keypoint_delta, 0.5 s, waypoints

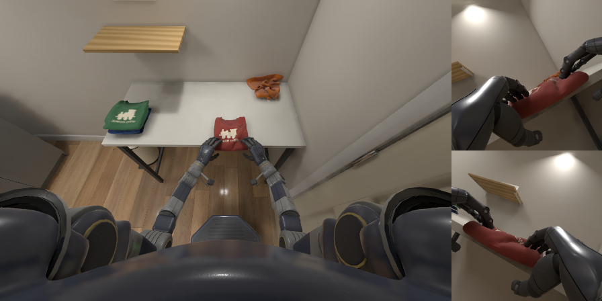R 98 698 418, -51 55 66, -18 -82 55, 66, tips 15 7 124, 21 88 126, 4 88 125, -13 89 122, -28 89 109. L -39 698 418, 51 55 66, -18 82 -55, 67, tips 15 -6 124, 21 -88 126, 4 -88 126, -12 -88 122, -28 -89 109. Base. Head 0 60. Camera 695, 0 87 50, 100 0 0

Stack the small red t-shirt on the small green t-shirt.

R500496502497486509503515490t500509500i500492500m500490500r500490500l500491500 L499497502504486509498514491t500492500i500508500m500511500r500510500l500512500 B500500500 E500499
